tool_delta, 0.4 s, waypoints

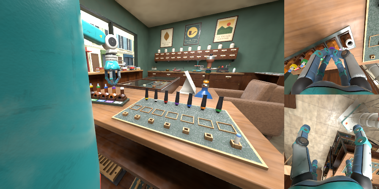R 382 -63 -209, -1 100 0, -53 -1 85, 126, tips 0 -73 123, 72 0 123, 0 72 123, -72 0 123. L -168 96 553, 0 100 2, 100 0 5, 4, tips 0 8 123, 8 0 124, 0 -10 123, -10 0 123. Base. Head 58 16. Camera 1065, 0 28 96, 100 0 0

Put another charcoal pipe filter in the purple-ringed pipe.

L500500506500500500499t500501500i501500500m500499500r499500500 B500500500
